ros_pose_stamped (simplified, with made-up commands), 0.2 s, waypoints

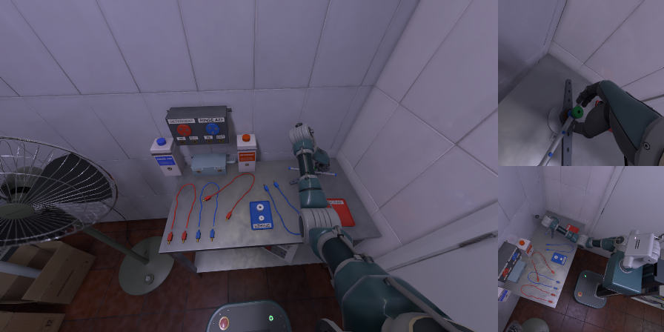R 626 -346 100, 0 -1 -100, -8 -100 1, 38, tips 15 20 124, 23 73 126, 6 73 125, -10 40 66, -21 39 60. Base. Camera 134 -8 679, 67 -5 -74, -8 -100 0
pose: {position: {x: 0.6258, y: -0.3460, z: 0.1004}, orientation: {x: 0.999, y: -0.042, z: 0.001, w: 0.003}}
gripper: {position: 0.0376}
thumb: {thumb_x: 0.0147, thumb_y: 0.0204, thumb_z: 0.1245}
index: {index_x: 0.0235, index_y: 0.0734, index_z: 0.1259}
middle: {middle_x: 0.0064, middle_y: 0.0727, middle_z: 0.1250}
ring: {ring_x: -0.0097, ring_y: 0.0402, ring_z: 0.0659}
little: {little_x: -0.0213, little_y: 0.0391, little_z: 0.0597}
base: {forward: 0.0000, left: 0.0000, turn_left: 0.000}

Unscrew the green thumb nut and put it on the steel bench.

pose: {position: {x: 0.6251, y: -0.3457, z: 0.1005}, orientation: {x: 0.999, y: -0.047, z: -0.002, w: 0.004}}
gripper: {position: 0.0381}
thumb: {thumb_x: 0.0148, thumb_y: 0.0204, thumb_z: 0.1245}
index: {index_x: 0.0235, index_y: 0.0730, index_z: 0.1259}
ring: {ring_x: -0.0098, ring_y: 0.0405, ring_z: 0.0657}
little: {little_x: -0.0207, little_y: 0.0387, little_z: 0.0600}
base: {forward: -0.0001, left: 0.0000, turn_left: 0.000}
